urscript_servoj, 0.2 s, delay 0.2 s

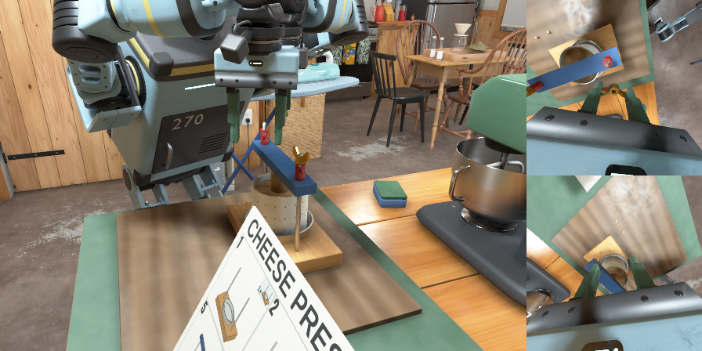R joints 152 21 -109 56 -62 102 77, 616 -209 282, -2 -1 -100, -70 -72 2, 52. L joints 144 6 -85 80 112 -101 115, 472 -28 262, 1 1 -100, -61 79 0, 41. Torso joints 355. Base. Camera 1060 -555 476, -71 57 -42, 63 78 0
servoj([2.6458, 0.3687, -1.9080, 0.9767, -1.0813, 1.7725, 1.3381]) # right
rq_move(134) # right
servoj([2.5211, 0.1021, -1.4875, 1.4001, 1.9507, -1.7638, 2.0121]) # left
rq_move(161) # left
set_torso([0.355])
set_base([0.000, 0.000, 0.0000])

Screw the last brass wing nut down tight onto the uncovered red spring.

servoj([2.6491, 0.3684, -1.9069, 0.9758, -1.0808, 1.7746, 1.3380]) # right
servoj([2.5998, 0.0121, -1.5380, 1.3250, 2.0244, -1.7243, 2.6071]) # left
rq_move(184) # left
set_torso([0.354])
set_base([0.000, 0.000, -0.0001])
